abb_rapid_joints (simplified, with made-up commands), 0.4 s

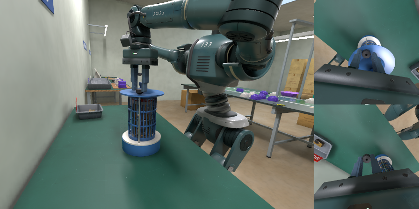R joints 110 48 -87 121 -69 98 -160, 351 -162 298, 0 0 -100, -83 56 0, 23. L joints 100 38 -87 106 100 -97 -74, 427 133 254, 0 0 -100, 60 -80 0, 31. Torso joints 402. Base. Camera 552 623 320, -35 -91 -24, -94 35 4
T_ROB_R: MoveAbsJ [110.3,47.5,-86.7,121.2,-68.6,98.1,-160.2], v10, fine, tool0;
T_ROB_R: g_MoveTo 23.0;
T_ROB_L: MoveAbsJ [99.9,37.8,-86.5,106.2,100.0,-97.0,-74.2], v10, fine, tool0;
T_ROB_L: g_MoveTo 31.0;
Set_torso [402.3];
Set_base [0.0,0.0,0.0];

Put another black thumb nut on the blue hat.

T_ROB_R: MoveAbsJ [110.2,47.6,-86.7,121.3,-68.7,98.0,-160.1], v10, fine, tool0;
T_ROB_R: g_MoveTo 0.6;
T_ROB_L: MoveAbsJ [101.9,37.8,-89.2,106.1,101.2,-95.4,-26.0], v30, fine, tool0;
Set_torso [403.4];
Set_base [-0.1,-0.1,0.0];
